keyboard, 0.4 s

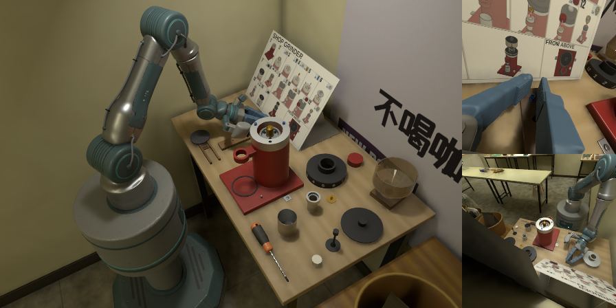R 48 941 1041, 89 45 3, 5 -4 -100, 13. Base. Camera 980, -7 73 68, 100 10 0

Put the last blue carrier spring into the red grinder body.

> f7 w2
